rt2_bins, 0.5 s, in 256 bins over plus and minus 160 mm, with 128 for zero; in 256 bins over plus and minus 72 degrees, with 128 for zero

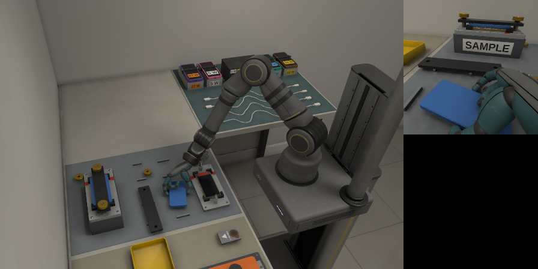R 463 -90 12, 13 65 -75, 98 -22 -2, 42, tips 12 2 99, 13 76 99, 5 37 63. Base. Camera 691 717 988, -27 -72 -64, -95 32 4

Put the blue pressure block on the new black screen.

0 128 128 128 128 128 128 189 128 136 128 128 119 126 128 128 126 128 128 128
